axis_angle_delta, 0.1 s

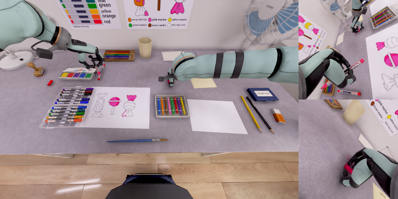R 654 -108 -3, 0 0 -100, 100 1 0, 10, tips 14 23 90, 15 56 91, 6 37 62. L 624 215 121, 0 0 -100, -54 84 0, 1, tips 15 -28 90, 16 -46 92, 6 -37 55. Base. Head 0 33. Camera 287 1 390, 55 0 -83, 0 -100 0

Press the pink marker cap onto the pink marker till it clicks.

right position: -0.1 0.0 -0.1; gripper: 1.0; thumb: 0.1 0.0 0.0; index: 0.0 0.0 0.0; middle: 0.0 0.0 0.0
left position: 0.0 0.0 0.0; rotation: 0.81 0.59 0.00 0.1; gripper: 0.0; thumb: 0.1 -0.2 -0.1; index: 0.1 0.3 -0.2; middle: 0.0 0.0 0.0
base: 0.0 0.0 0.0
